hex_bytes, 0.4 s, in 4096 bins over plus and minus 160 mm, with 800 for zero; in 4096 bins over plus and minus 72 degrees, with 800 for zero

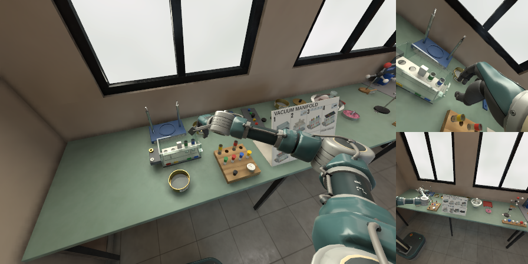R 22 515 492, -6 98 16, -33 -17 93, 27, tips 15 26 124, 24 68 126, 6 68 125, -10 40 66, -22 39 59. Base. Head -12 46. Camera 702, 0 72 69, 100 0 0

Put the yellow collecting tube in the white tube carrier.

47A6129678F780C7C5B86800800800800800800800800800800800800800800800800800800800800
